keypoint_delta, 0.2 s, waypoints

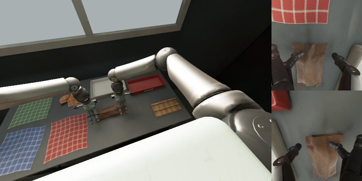R -117 675 363, 0 100 1, 31 1 -95, 78, tips 0 -54 145, 23 103 129, 0 42 147, -23 101 131. L -324 674 296, 0 100 0, -31 0 95, 78, tips 0 53 145, 23 -103 129, 0 -43 147, -23 -103 129. Base. Head -18 54. Camera 1545, 0 81 59, 100 0 0

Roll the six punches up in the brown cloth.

R499501501505500482494500517t500509500i500500501m500488500r500502498 L500501500506500482494500517t500491500i500500500m500512500r500500500 B500500500
